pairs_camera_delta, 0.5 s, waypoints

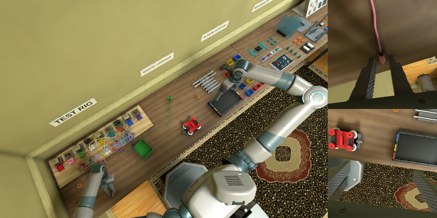R 395 -106 1084, 0 40 92, 81 -54 24, 128. L -374 598 1184, 16 82 54, 95 -27 12, 27. Base. Camera 1353, 0 -40 -92

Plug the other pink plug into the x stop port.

R: position x=+0 y=+0 z=+0 | L: position x=+1 y=+5 z=+6 grip=-27 | base forward=+0 left=+0 turn_left=+0.0
